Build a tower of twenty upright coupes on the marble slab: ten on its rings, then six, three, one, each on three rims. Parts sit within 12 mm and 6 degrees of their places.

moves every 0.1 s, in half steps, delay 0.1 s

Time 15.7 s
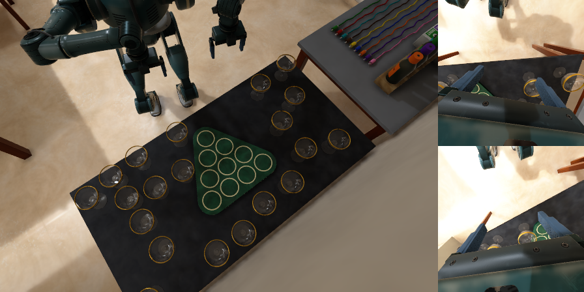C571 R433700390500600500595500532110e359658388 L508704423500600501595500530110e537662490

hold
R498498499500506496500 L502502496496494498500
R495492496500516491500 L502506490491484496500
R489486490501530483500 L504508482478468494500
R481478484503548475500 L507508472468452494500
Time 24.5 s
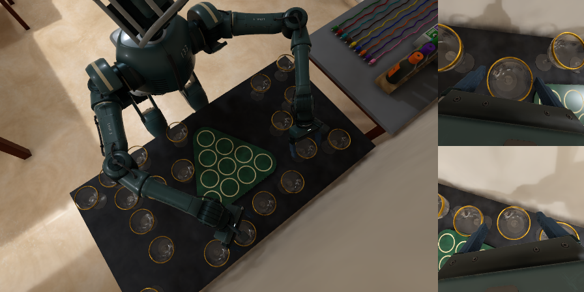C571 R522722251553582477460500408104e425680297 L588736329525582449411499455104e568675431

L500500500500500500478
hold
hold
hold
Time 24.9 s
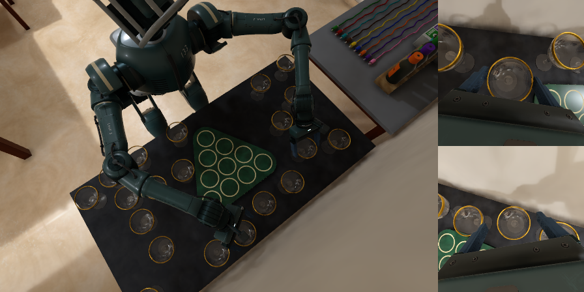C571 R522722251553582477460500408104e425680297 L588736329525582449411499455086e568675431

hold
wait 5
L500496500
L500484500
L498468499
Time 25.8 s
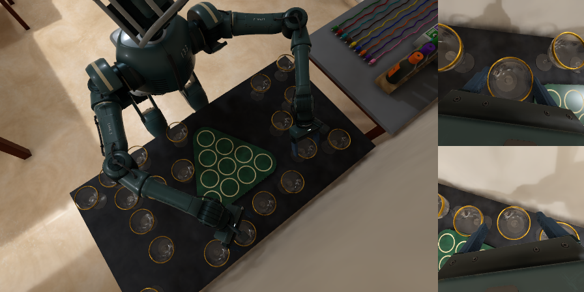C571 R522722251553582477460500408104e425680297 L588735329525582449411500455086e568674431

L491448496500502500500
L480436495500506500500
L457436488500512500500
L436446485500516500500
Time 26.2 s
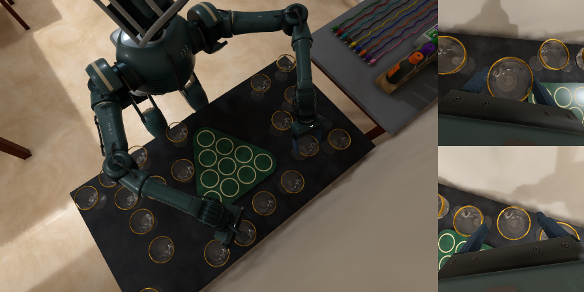C571 R522722251553582477460500408104e425680297 L583723328523582448409499459086e567670432

L415458480500522500500e493474492
L401468480500526500500e492476485
L394474476500528500500e492480481
L400478477500526500500e493488477
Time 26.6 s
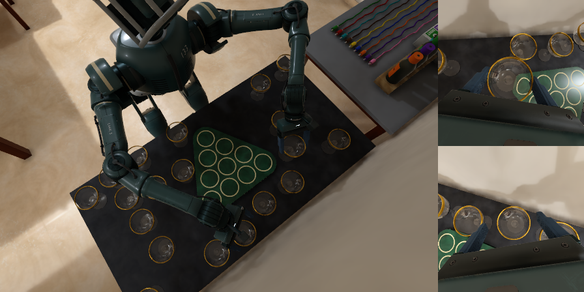C571 R522722251553582477460500408104e425681297 L561715323513582444402500478086e565666429

L416492482500522500500e493490477
L435508487499516502500
L462516491499510502500
L484516497
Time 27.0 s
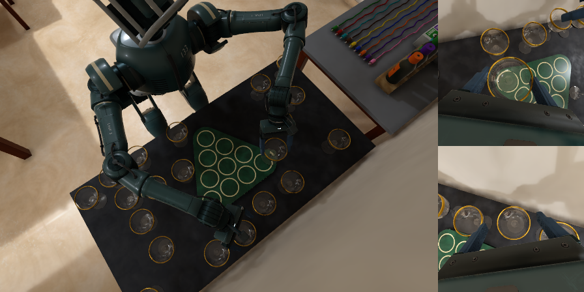C571 R522722251553582477460500408104e426680297 L549717320506582443401499488086e564665424

L496512500
L497506501
L500502500
hold
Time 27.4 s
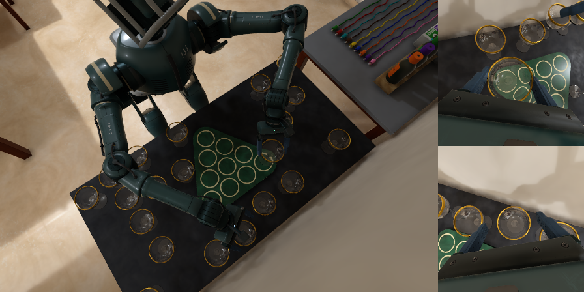C571 R522722251553582477460500408104e425680297 L549718320506582443401499488086e564666424

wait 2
R504510497 L500510500
R506522496 L499522502498502499500
R509538495 L499536502
R509546495 L499542502
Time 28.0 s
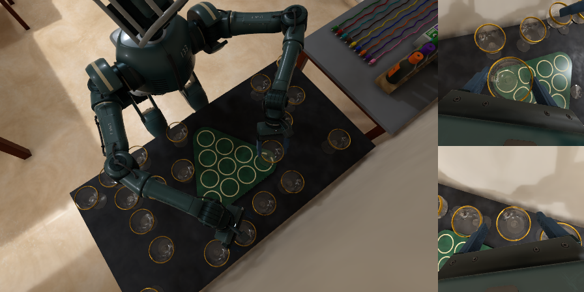C571 R523725251553582477460500408104e427683297 L549722320506582443401500489086e565668424

R506548496 L498544499
R504540497 L497542501501500498500
R500528500 L499532502
R500516500500500500478 L499524502
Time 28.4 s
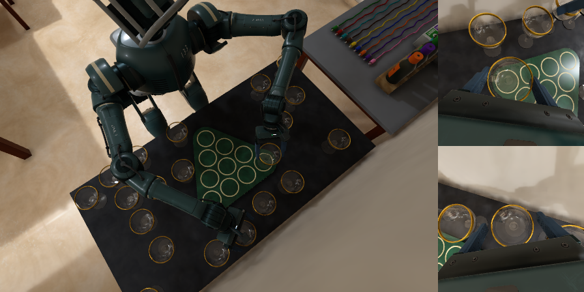C571 R524734250553582477460500408104e429687298 L549730320507582443401500489086e566671423

R500508500 L500514500e499498497
L500508500
L500504500
L500504500500500500513
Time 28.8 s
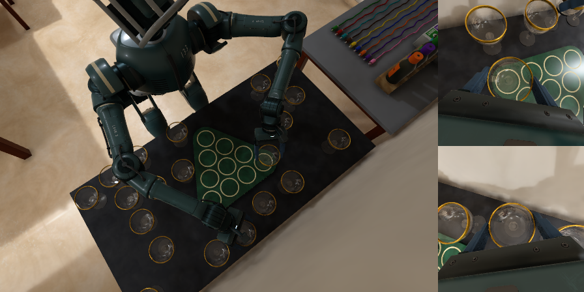C571 R524736250553582477460500408087e429688298 L549733320507581442401500489086e565671422

hold
R500498500 L500502500
hold
R500496500
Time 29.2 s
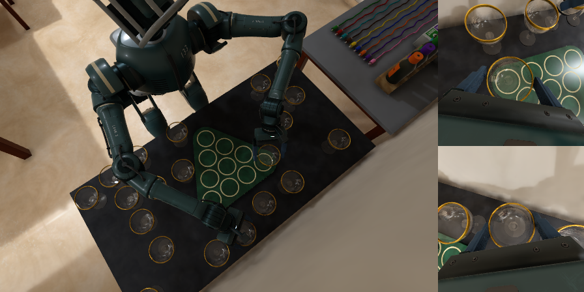C571 R524736250553582478460500408087e429688298 L549734320507582443401500489099e566671422

R500484500 L500498500
R500468500 L500496500
R501444503 L500486500
R501422507 L501472503
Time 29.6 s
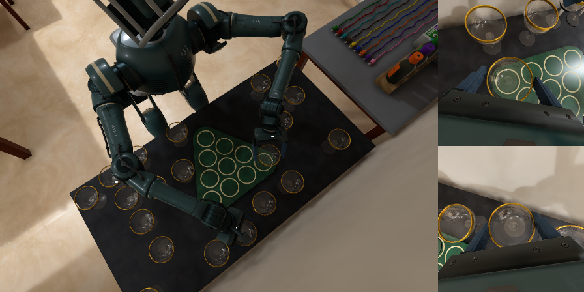C571 R524730250553582478460500408087e429685298 L549732320507582443401500489099e565671422

R503404517498498499500 L504456511500496500500
R504400529498494499500 L508448521500494500500
R507406541500492500500 L516454541500490500500
R509418555500490500500 L525468560500486500505
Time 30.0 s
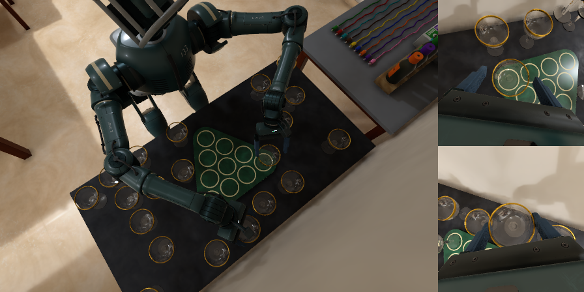C571 R525710256554582479464500407087e427675298 L551723325509582443401500485099e566667428

R512440572500488500500 L533484580500482500500
R513460586500486500500 L538498593502478501500e505506588
R516478598502484501500e487476500 L540504598502476501500e498512592
R516488607502482501500 L539504596500476500500e496520593
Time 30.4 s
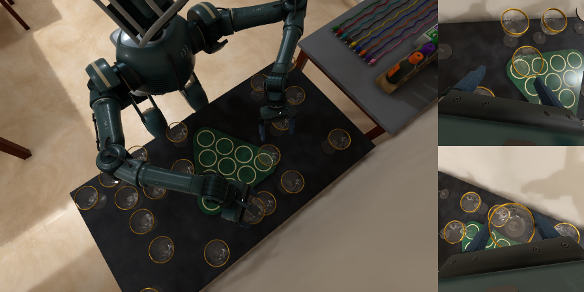C571 R527701273555582484473500404087e425669299 L558721343517582445405500470104e567669446

R517492610500482500500 L537504590500478500500
R517494610500480500500 L533504580502482501500
R517496605501480498500 L524502558502486501500
R514504597503482499500 L515500534500492500500
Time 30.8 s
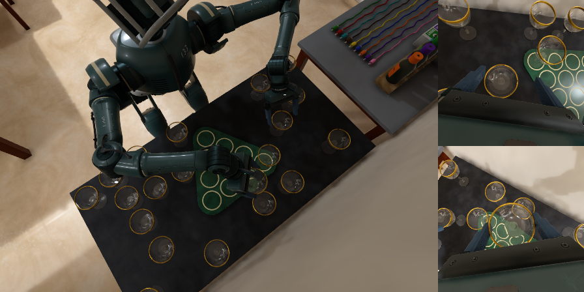C571 R530699296557582492486499401087e425666300 L564722360524582448409500458104e565675463

R512526578502486501500 L508500517500496500500
R508548557500490500500 L503500508
R504570533 L501500503
R500574513
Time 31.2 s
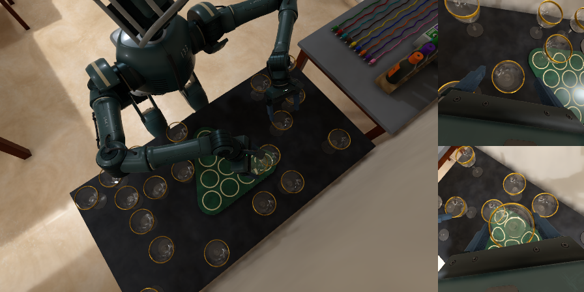C571 R532708309557582496494499400087e427669299 L565722362525582448410500456104e564676465

R498558504 L500500500
R498538499
R498518499
R500510500
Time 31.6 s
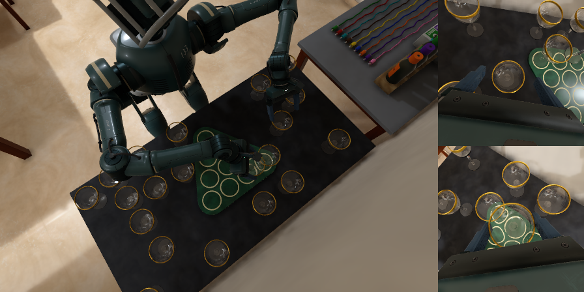C571 R532718309557582496493500400087e426674298 L565722362525582448410500456104e564676465

hold
hold
hold
R500508500 L502512496
R500520500e498502499 L503524493501498498500
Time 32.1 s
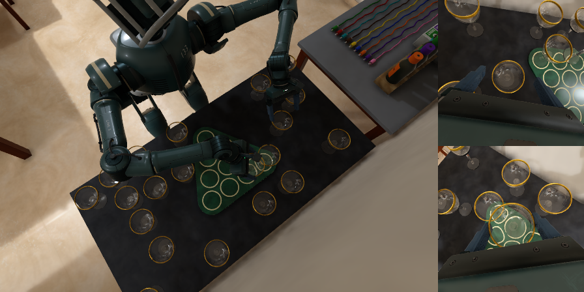C571 R532718309557582496493500400087e427674298 L565722362525582448410500456104e564676465

R498536499 L504540491
R498542499 L504548491
R497546501 L505550494
R499542502500498500500 L503542495
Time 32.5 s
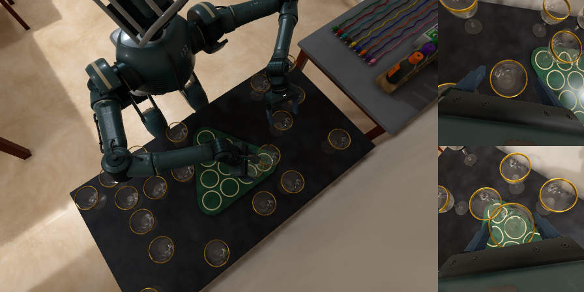C571 R532726309557582496493500400087e427677298 L566731361526582449411501455104e565677462

R499532502 L501530498
R500522500 L500518500500500500478
R500514500 L500508500
R500510500
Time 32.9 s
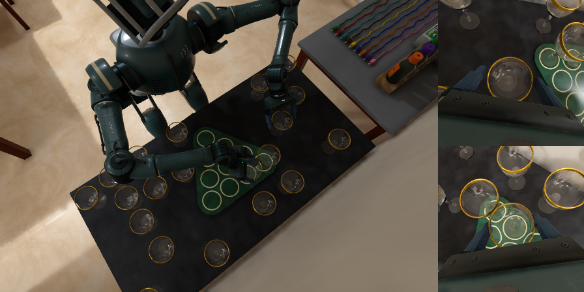C571 R532732309558582496494500400087e427680298 L567736360526582449411501455097e566678461

hold
R500504500499500502512
hold
L500496500
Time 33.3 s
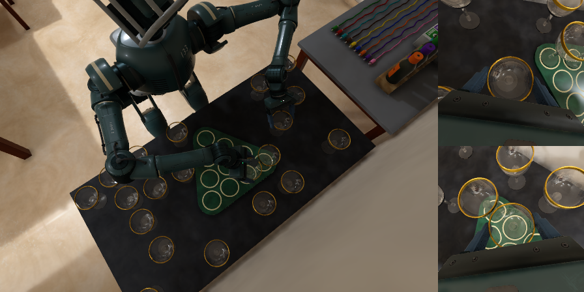C571 R532733309557582496494499400093e427680298 L567737360526582449411501455087e566678461

L500484500e498490499
R500496500 L498466499e497484505
R499484502 L494444495
R497472501 L487426490
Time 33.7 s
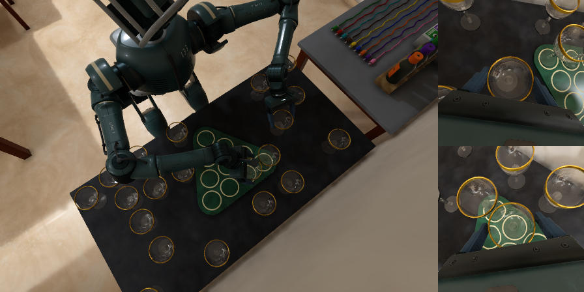C571 R532733309557582496494499400099e427680298 L566732360526582449411501455087e565676461

R487460498500502500500 L474414479
R472452498500504500500 L462410469
R447458499501508503500 L449414458e499444446
R427472501502512505505 L441418452e494438438
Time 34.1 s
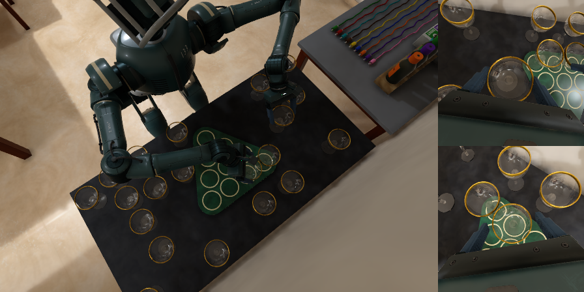C571 R528724309557582495492499400099e422675297 L560714355526582449411501455087e565667454

R410488499503514508500 L435426450e489438430
R401496500502514510500 L430436447e484442426
R396498500500514509500e418482495 L424450440e479446417
R395500501503514508500e415486497 L421466438499500502500e475452413
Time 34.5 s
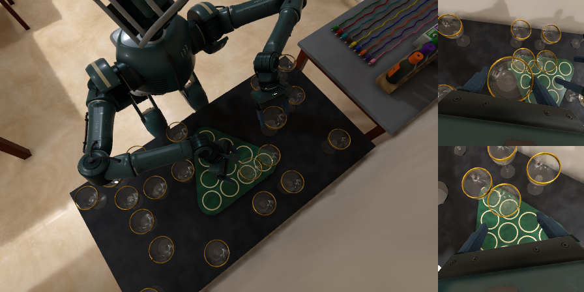C571 R509722309552585490482499402104e406671294 L546700344526582449411501455087e562655438

R396498500503516508500 L424486442e473462417
R396498500503516508500 L432506448e472474423
R395500501503516508500 L448536460
R395500501505514509500 L467560476
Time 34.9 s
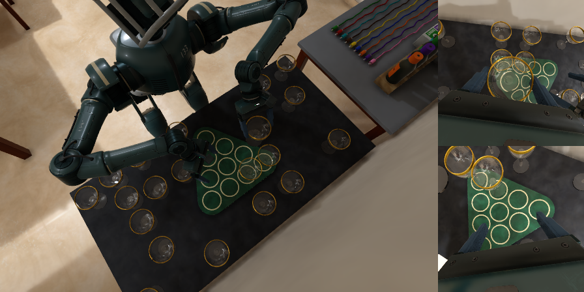C571 R487721308546588486471500404104e387670296 L531698332526582449411500455087e557649422

R404500501505514509500 L485578491
R416498500503512508500 L495582497
R438498500502508505500 L497566501
R462500500501506503500 L499540502e503512493
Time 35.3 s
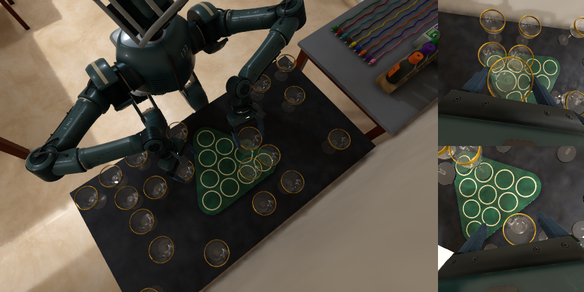C571 R468721308540590484462500407104e372673299 L528715330526582449411500455087e559656416

R482500500 L502518501e501502498
R491500500 L500510500e501500498
hold
hold
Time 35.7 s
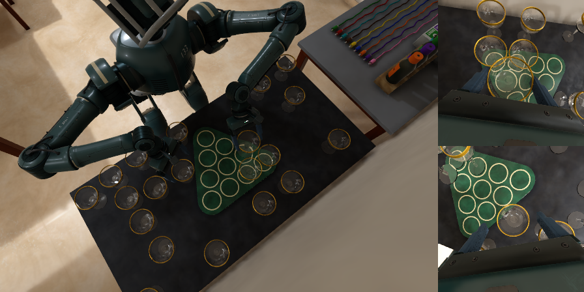C571 R464721308539590483461500408104e369673300 L528719330526582449411500455087e559656416

hold
R500500500
R500502500 L502500501
R503512499 L501508503
R505524498 L501520503
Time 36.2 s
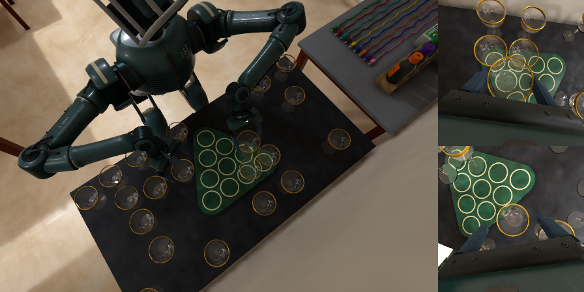C571 R464722308539591483461500408104e370674300 L528719330526582449411500455087e559656416

R505540498501500503500 L499536502
R505552498 L499544502
R503554499e509512495 L499546502
R503546499 L499540502
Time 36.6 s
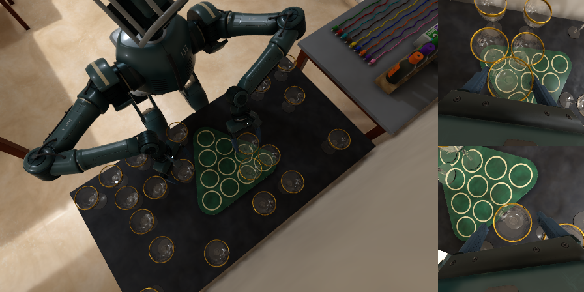C571 R466732308538591484460500408104e372676299 L529728330526582449411500455087e560661414

R500530500 L499532502e502512492
R500518500500500500478 L499524502e501506494
R500508500 L499514502
L500508500
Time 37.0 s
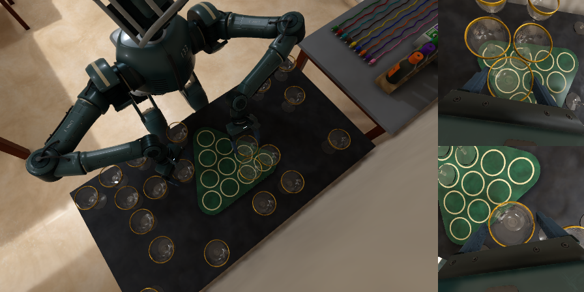C571 R466737308538591484461500408093e372678298 L529733331526582449411500455087e560663412

L500504500
L500504500500500500512
hold
hold
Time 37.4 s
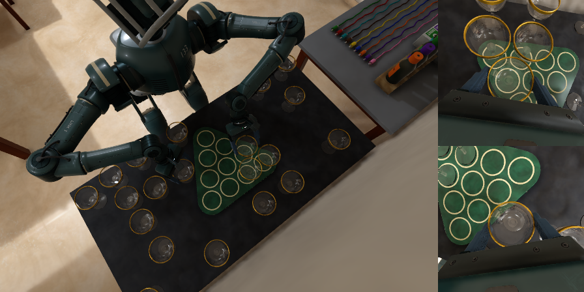C571 R466737308538591484461500408086e372678298 L529734330527582449411501455099e560663412

R500498500
R500496500
R500488500 L500498500
R500478500 L500496500
R502460501 L500486500
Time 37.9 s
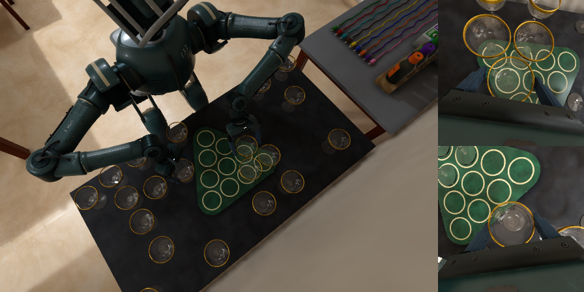C571 R466735308538591484461500408086e372677299 L528734330527582449411501455099e560663412

R506444501 L501472498
R516438503498498499500 L507454494500502500500
R529440505498494499500 L517446488
R545448508500490500500 L532452475500504500500
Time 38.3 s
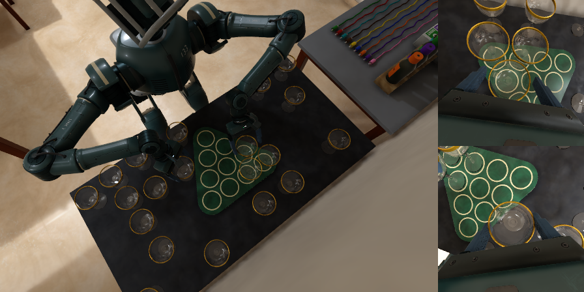C571 R468724308538591484462500408086e375672298 L529727330526582449410501456099e560660415

R557456511500486500500e555466491 L548466463500506500505e500492509
R567460514501486498500 L566484449500508500500e501500503
R568462515501486498500 L574496442500508500500e503514493
R568462515500484500500 L578504437500510500500e503524484
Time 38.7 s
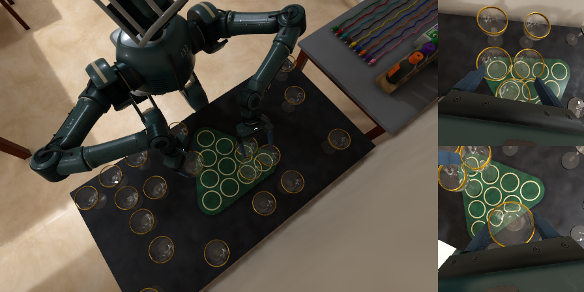C571 R482714312540591489472500404086e388666297 L542721320523582448408500460104e560660415

R568462515498484499500 L578504437500510500500
R568462515500486500500 L580504438498510499500
R568462515501486498500 L580504438498508499500
R568464515500484500500 L574504442498508499500
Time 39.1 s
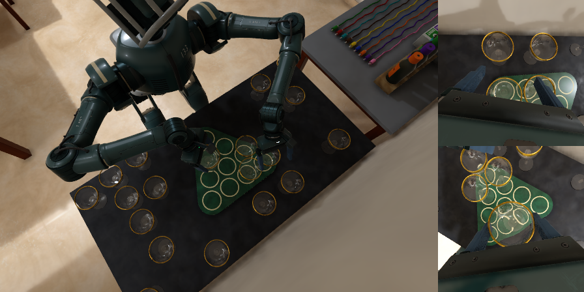C571 R494707314541591493481500402086e402662297 L557721308519582446406500466104e560666410

R564468515498484499500 L563504450501508498500
R556484513498488499500 L546502464
R546504511501490498500 L528502478498504499500
R530532507501492498500 L515500487
